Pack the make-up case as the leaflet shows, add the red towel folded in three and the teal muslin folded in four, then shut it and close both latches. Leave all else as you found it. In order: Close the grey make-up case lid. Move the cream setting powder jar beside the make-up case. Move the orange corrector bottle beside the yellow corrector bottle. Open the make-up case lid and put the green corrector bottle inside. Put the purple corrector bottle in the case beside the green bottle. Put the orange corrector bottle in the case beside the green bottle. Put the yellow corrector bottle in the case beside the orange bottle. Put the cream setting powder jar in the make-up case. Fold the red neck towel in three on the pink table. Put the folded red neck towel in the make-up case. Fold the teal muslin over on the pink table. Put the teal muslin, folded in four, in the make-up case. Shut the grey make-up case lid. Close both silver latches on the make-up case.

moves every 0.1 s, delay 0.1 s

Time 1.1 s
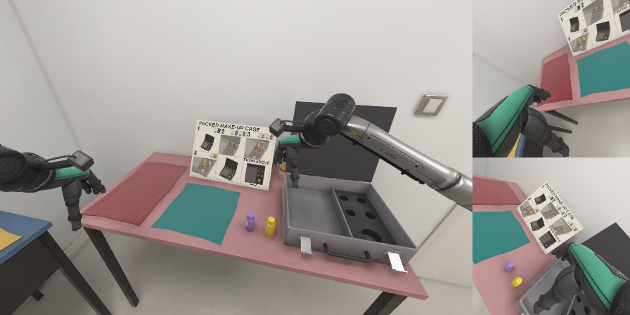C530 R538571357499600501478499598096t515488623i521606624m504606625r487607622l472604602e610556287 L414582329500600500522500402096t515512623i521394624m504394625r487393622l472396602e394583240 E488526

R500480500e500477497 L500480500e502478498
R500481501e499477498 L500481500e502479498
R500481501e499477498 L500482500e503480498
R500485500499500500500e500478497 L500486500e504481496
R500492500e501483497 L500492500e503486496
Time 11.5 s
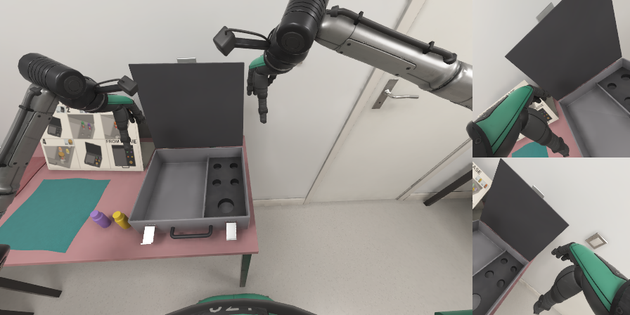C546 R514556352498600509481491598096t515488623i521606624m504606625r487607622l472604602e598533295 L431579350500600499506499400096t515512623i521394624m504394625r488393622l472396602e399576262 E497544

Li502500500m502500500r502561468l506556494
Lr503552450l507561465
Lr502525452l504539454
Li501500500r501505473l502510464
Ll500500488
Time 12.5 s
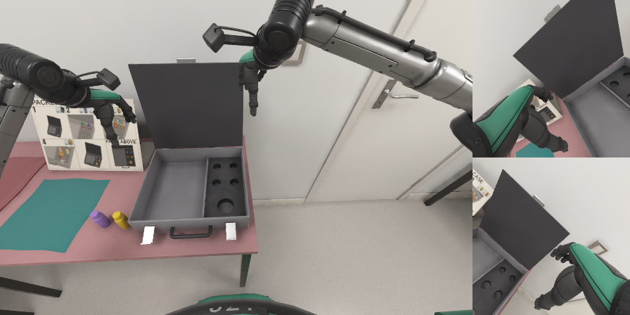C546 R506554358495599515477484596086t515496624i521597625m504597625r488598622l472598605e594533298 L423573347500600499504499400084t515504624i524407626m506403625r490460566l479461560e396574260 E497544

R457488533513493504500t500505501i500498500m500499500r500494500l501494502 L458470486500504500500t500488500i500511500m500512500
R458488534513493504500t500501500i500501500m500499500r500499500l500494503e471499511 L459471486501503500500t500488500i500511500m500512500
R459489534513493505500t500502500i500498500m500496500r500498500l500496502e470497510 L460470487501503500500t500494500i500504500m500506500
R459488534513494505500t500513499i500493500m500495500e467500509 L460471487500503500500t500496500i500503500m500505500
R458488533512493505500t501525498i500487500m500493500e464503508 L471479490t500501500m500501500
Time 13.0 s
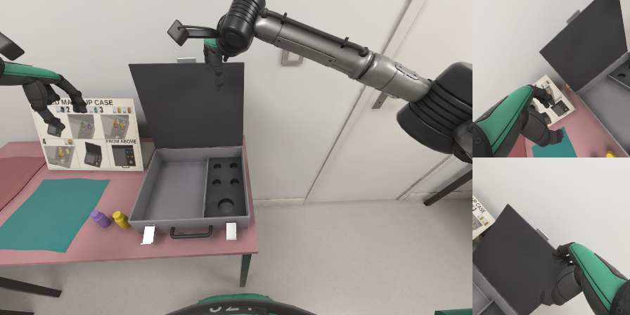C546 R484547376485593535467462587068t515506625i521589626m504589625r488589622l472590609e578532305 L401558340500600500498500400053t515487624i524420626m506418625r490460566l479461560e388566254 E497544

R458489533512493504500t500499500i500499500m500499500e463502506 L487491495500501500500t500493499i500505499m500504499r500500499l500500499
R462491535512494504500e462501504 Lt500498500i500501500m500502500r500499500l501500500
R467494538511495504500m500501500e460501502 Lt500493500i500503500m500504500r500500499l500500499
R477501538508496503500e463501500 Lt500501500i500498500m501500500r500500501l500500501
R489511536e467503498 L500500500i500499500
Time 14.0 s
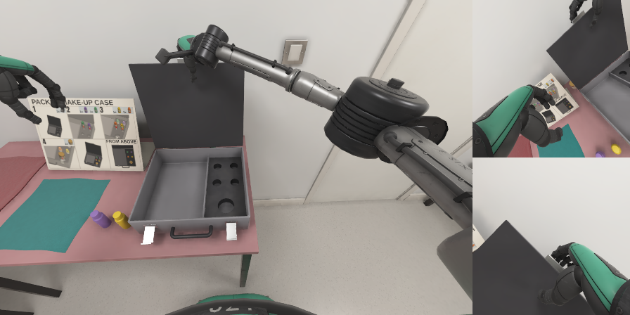C546 R462553399472582551461442572065t515507625i521587625m504587625r488588622l473589609e552537307 L396554338500600500497500400048t515484624i524422625m506422625r490460566l478461560e386563253 E497544

R503502458502496501500
R502504457502496500500e529509497
R501505456501495501500i500497500e527509496
R502509452501495501500e526512494
R502512449502495501500e525516492
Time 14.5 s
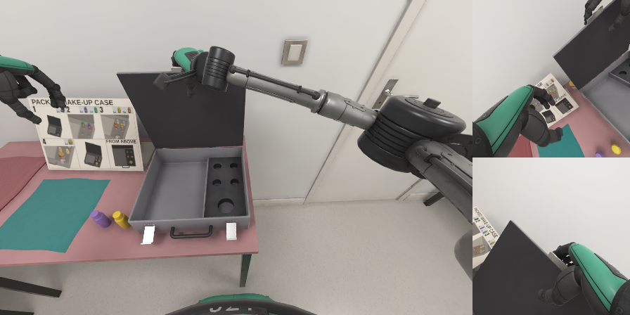C546 R463554377466578552457438566065t515507625i521587625m504587625r488588622l473589609e568544306 L396554338500600500497500400048t515484624i524422625m506422625r490460566l478461560e386563253 E497544

R502516447502494502500e523518491
R502520448502494502500i500501500e521521490
R503525450502494501500e519523488
R503528452502494501500e516524487
R502532454502495502500e515525485
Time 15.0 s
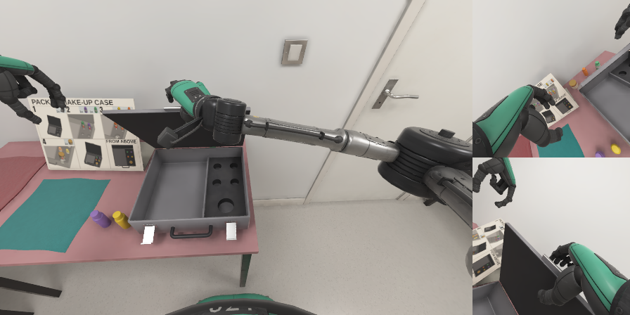C546 R465564350459575552453433558065t515506625i521587625m504587625r488588622l473589609e580554301 L396554338500600500497500400048t515484624i524422625m506422625r490460566l478461560e386564253 E497544

R502535457502495502500
R502538460502494502500t499501500
R502542462501494501500
R502544466502494502500e510527478
R502545470502494502500
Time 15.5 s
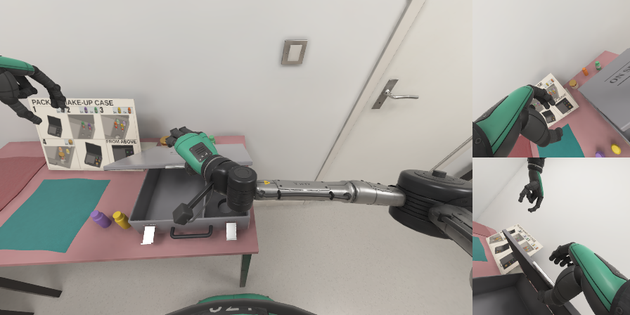C546 R466584328451571551451430551066t515506624i521587625m504587625r488588622l473589609e587569291 L396554338500600500497500400048t515484624i524422625m506422625r490460566l478461560e386563253 E497544

R500545473502494502500t499502500
R497543475502494502500
R493539477502493503500e499521480
R491535479502493503500e496518483
R492531482502495502500e495515485
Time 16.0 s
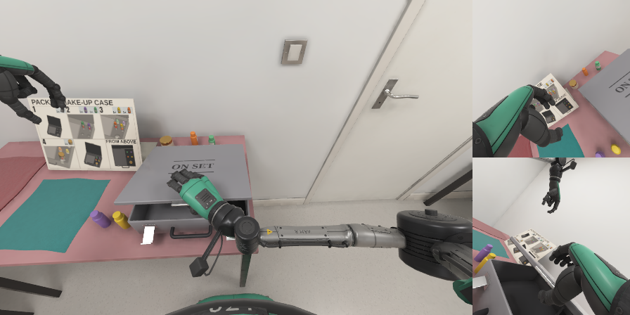C546 R464606315442566547449425542065t514507624i521587625m504587625r488588622l473589609e590582279 L396554338500600500497500400048t515484624i524422625m506422625r490460566l478461560e386563253 E497544

R495526486501497501500
R498519491501498501500t500502500
R500514495t500502500
R501509498
R501506498
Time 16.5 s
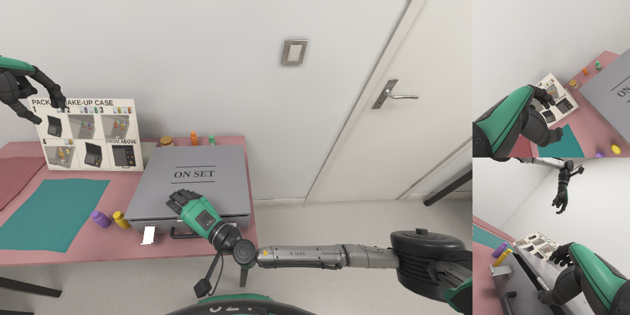C546 R462618310439564546449423538065t515507624i521587625m504587625r488588622l473589609e588589272 L396554338500600500497500400048t515484624i524422625m506422625r490460566l478461560e386563253 E497544

R500505499
R500505499t500502500
R500504499
R500504499
R500504499
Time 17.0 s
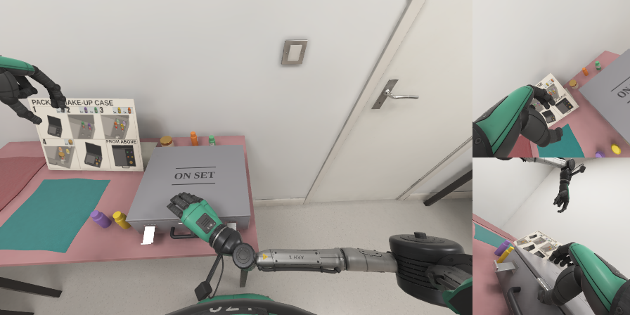C546 R462620309439564546449423539065t515506624i521587625m504587625r488588622l473589609e588590271 L396554338500600500497500400048t515484624i524422625m506422625r490460566l478461560e386564253 E497544

R501505499
R506505494t500499500
R513504488t500499500
R522493489498500498500e522489497
R531478496496500495500e532477504
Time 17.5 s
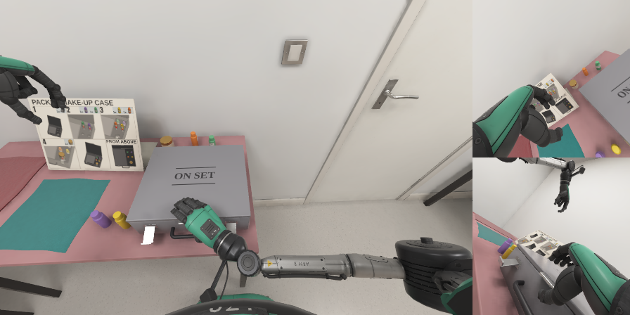C546 R466623306439565546448424539064t515507624i521587625m504587625r488588622l473589609e590590269 L396554338500600500497500400048t515484624i524422625m506422625r490460566l478461560e386563253 E497544

R536465506495500493500e537466509
R536460511494500492500e536458512
R525470509495500494500e524467510
R511487503e510485504
hold
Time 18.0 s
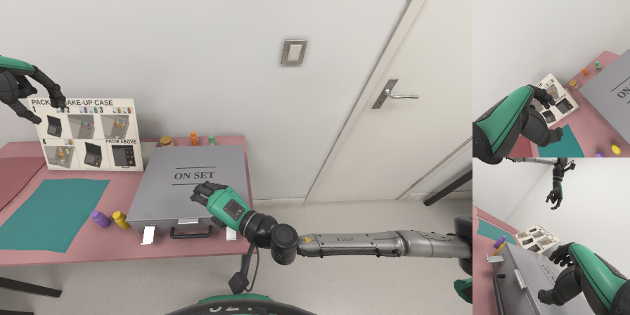C546 R482607308447574540440433545064t515507624i521587625m504587625r488588622l473589609e606574273 L396554338500600500497500400048t515484624i524422625m506422625r490460566l478461560e386563253 E497544

hold
hold
B500500495
B499499484
B498499469
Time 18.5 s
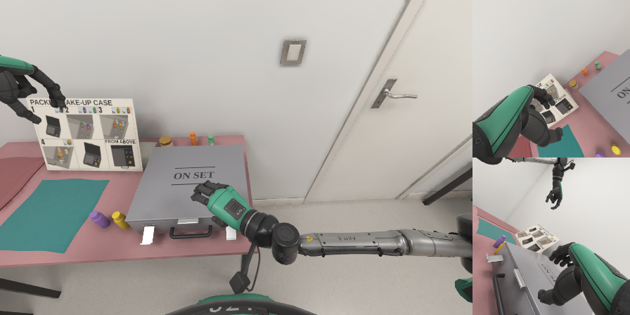C546 R482607308447575540440433545064t515507624i521587625m504587625r488588622l473589609e606573273 L396554338500600500497500400048t515484624i524422625m506422625r490460566l478461560e386563253 E497544

B497499455
B497499444
R500499500 B496498435
B496498428
B496498425
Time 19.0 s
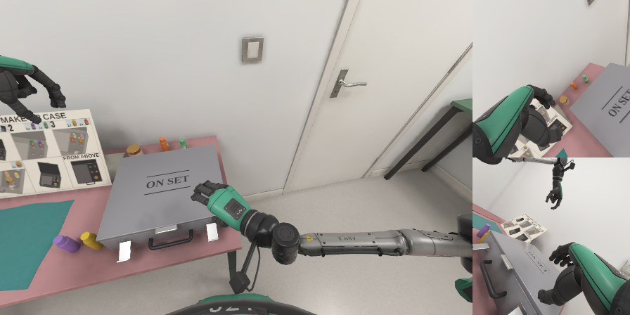C546 R482607308447575540440433545064t515507624i521587625m504587625r488588622l473589609e605573276 L396554338500600500497500400048t515484624i524422625m506422625r490460566l478461560e385563250 E497544

B496499426
B496499430
B496499436
B497498446
B497499458
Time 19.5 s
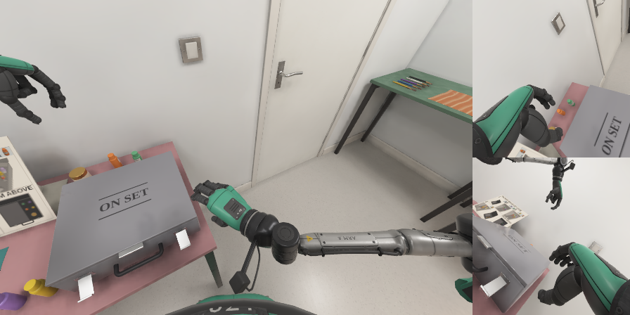C546 R482607308447574540440433545064t515507624i521587625m504587625r488588622l473589609e605573275 L396554338500600500497500400048t515484624i524422625m506422625r490460566l478461560e386563251 E497544

B498499472
B499500486
hold
hold
hold
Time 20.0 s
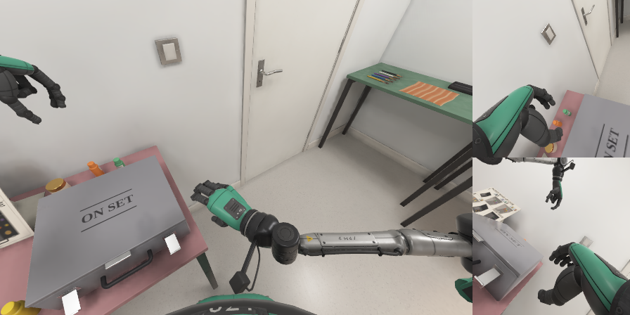C546 R482607308447574540441433545064t515507624i521587625m504587625r488588622l473589609e606573273 L396554338500600500497500400048t515484624i524422625m506422625r490460566l478461560e386563253 E497544

hold
hold
L485514502501492501500t500505500i500495500m500496500
L470529505503484501500t500510500i500490500m500490500
L462536507503481502500t500513500i500488500m500488500
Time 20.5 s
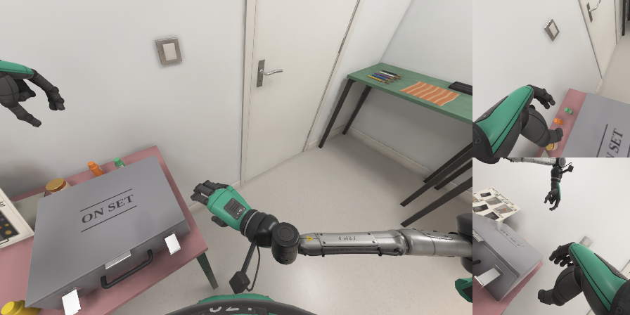C546 R482607308447574540441433545064t515507624i521587625m504587625r488588622l473589609e606573273 L391558338499600501504501400052t515487624i524419625m506420625r490460566l478461560e386564252 E497544

L462535507503480502500
L463534507504480502500
L464535507504480502500
L464535507503480502500
L463535507503480503500
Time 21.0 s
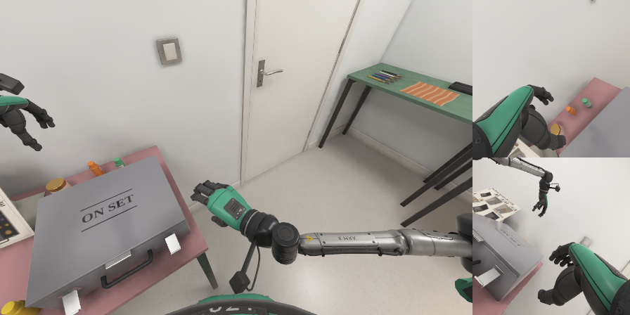C546 R482607308447574540441433545064t515507624i521587625m504587625r488588622l473589609e606573273 L372577342495600506539507408074t515498624i524409625m506409625r490460567l478461560e387572244 E497544

L463536507504481503500
L463536507504481502500
L463535507504480502500
L463535508503480503500
L464536508503480503500
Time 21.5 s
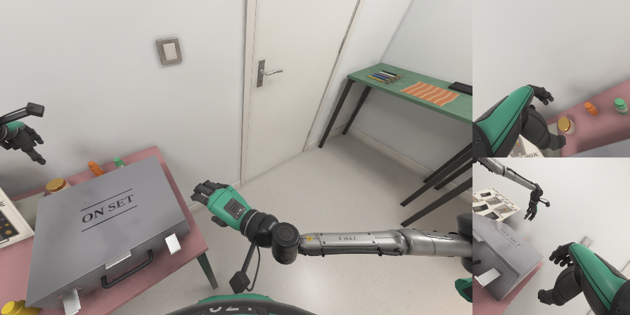C546 R482607308447574540440433545064t515507624i521587625m504587625r488588622l473589609e606573273 L352596345489599509568514428074t515498624i524409625m506409625r490460567l478461560e391577243 E497544

L464536507504480502500
L466538507504482502500
L471539506503484502500
L480540505502489502500
L490539503501494502500
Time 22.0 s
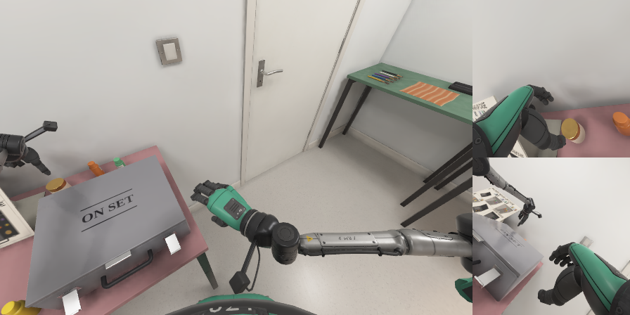C546 R482607308447574540440433545064t515507624i521587625m504587625r488588622l473589609e606573273 L335616348483598509586519453074t515498624i524409625m506409625r490460567l478461560e397579252 E497544

L496538502501497501500
L499535501
L501522500
L501507500
hold
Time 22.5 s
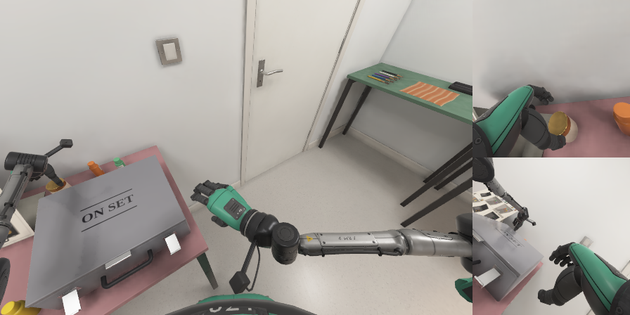C546 R482607308447574540440433545064t515507624i521587625m504587625r488588622l473589609e606573273 L333632349482598509588521456074t515498624i524409625m506409625r490460567l478461560e401581257 E497544

hold
hold
L498508500497501495500t500495500i500503500m500503500
L496517499494502490500t500493500i500505500m500505500
L495521498493502488500t500493500i500505500m500505500
L496519498494502488500t500494500i500505500m500505500
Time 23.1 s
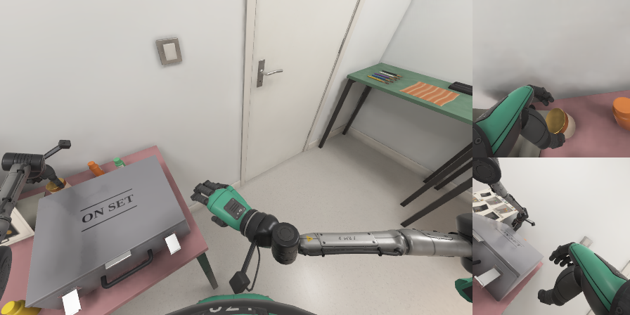C546 R482607308447574540441433545064t515507624i521587625m504587625r488588622l473589609e606573273 L332637348491599504588510454066t515493624i524413625m506413625r490460567l478461560e401579260 E497544

L498511499497501492500t500494500i500505500m500505500
Li500505500m500505500
Lt500495500i500505500m500505500
Li500505500m500505500
Lt500501500i500505500m501500500
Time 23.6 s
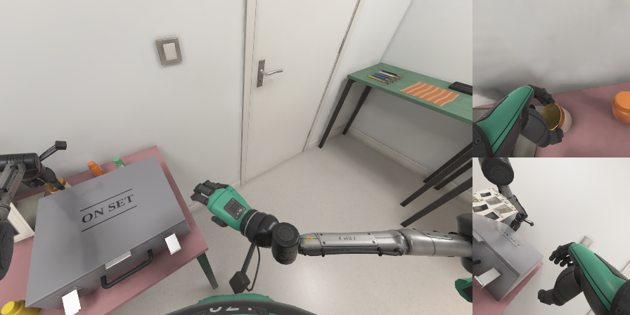C546 R482607308447574540441433545064t515507624i521587625m504587625r488588622l473589609e606573273 L332641348500600500588500453052t515487624i524420625m506419625r490460567l478461560e401573268 E497544

Li500501500m500499500
Lt500493500i500502500m500503500r500500499l501500499
Lt501485499i499504500m500507499r500500497l501500497
Lt501480498i499508499m500509498
Lt501483498r500500497l501500497
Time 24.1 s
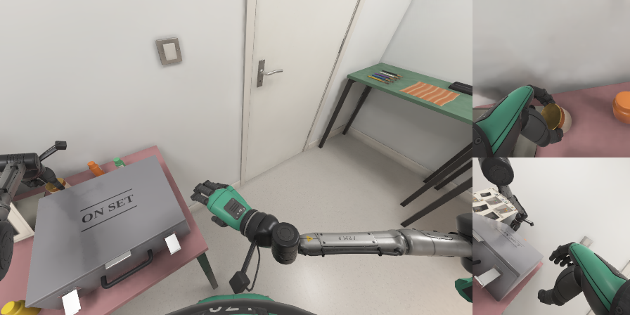C546 R482607308447574540441433545064t515507624i521587625m504587625r488588622l473589609e606573273 L332641348500600500588500453050t515485624i524421626m506420625r490460565l479461558e401573267 E497544

Lt501482497i499510498m500510498r500500497l501500497
Lr500500497
Lr500500497l500500498
Li499509499r500500497l500500498
hold
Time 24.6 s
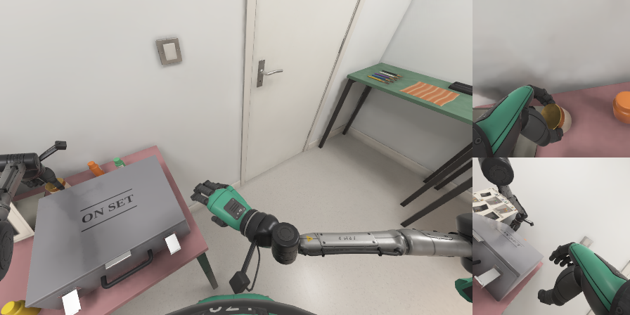C546 R482607308447574540440433545064t515507624i521587625m504587625r488588622l473589609e606573273 L332641348500600500588500453049t515485624i524422625m506421625r490460560l479461555e401573267 E497544

L500499500r500499497l500499498
L500494500
L500485500
L503468501
L507452503r499499499l500499499
L509444504
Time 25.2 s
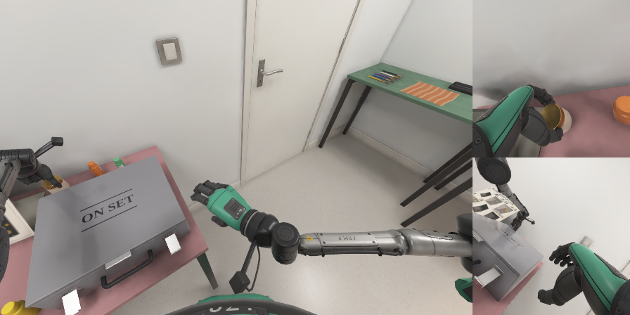C546 R482607308447575540440433545064t515507624i521587625m504587625r488588622l473589609e606573273 L332634348500600500588500453049t515485624i524422625m506420625r490459557l479460552e400574265 E497544

L509444503499501500500
L515454491499502500500r500498499l500499499
L521466476500504500500e488511466
L526482462500505499500
L527492453500506499500
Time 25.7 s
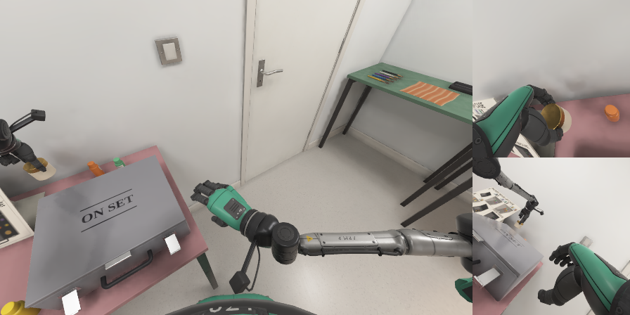C546 R482607308447575540440433545064t515507624i521587625m504587625r488588622l473589609e606573272 L339610344499600500587501451049t515485624i524422625m506420625r490457556l478458551e395576255 E497544

L524499448499507499500
L518500447499508500500
L508500445499509500500
L498500444499509499500
L491503446499509499500
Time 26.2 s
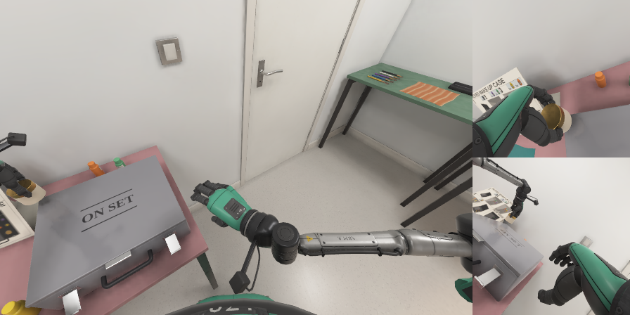C546 R482607308447574540440433545064t515507624i521587625m504587625r488588622l473589609e606573273 L350608318499600500580501440049t516485624i524422625m506420625r490457556l478458551e395585226 E497544

L488509451499508500500
L490521465500506500500
L494531480500503500500
L498536492
L500537499
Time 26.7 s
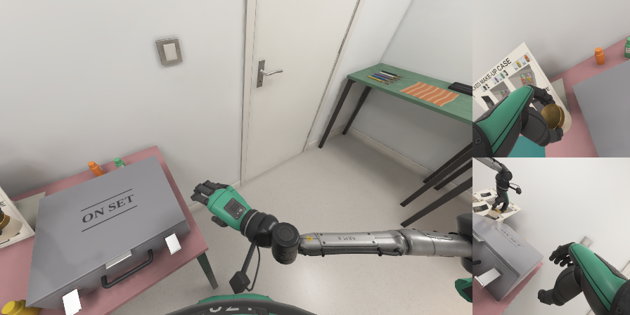C546 R482607308447574540440433545064t515507624i521587625m504587625r488588622l473589609e606573273 L346616297500600501572500431049t515485624i524422625m506420625r490457556l478458551e403589209 E497544

L500537501
L500535500
L500530499
L500524500
L500518500
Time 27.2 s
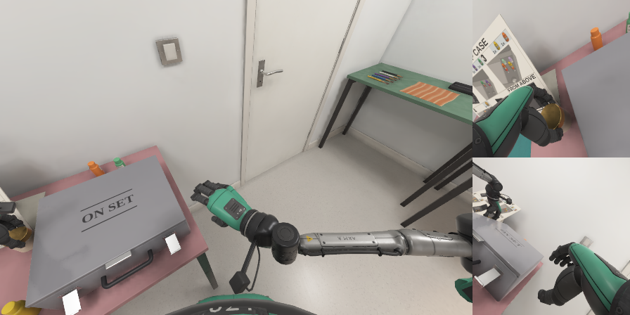C546 R482607308447574540440433545064t515507624i521587625m504587625r488588622l473589609e606573273 L345635297500600500572500431049t515485624i524422625m506420625r490457556l478458551e408592208 E497544

L500513500
L500506500
hold
hold
L500499500t500486498i500507499m500507498
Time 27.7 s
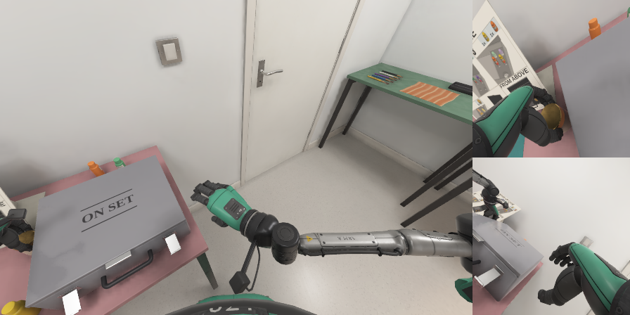C546 R482607308447574540440433545064t515507624i521587625m504587625r488588622l473589609e606573273 L345641297500600500572500431049t515485624i524422625m506420625r490457556l478458551e409593209 E497544

Lt500495500i500502500m500503500
L500498500t500501500i500499500m500499500
Lt500501500i499498500m500499500
L500497500t500501500i500498500m500498500
L500492500t500502500i500498500m500498500
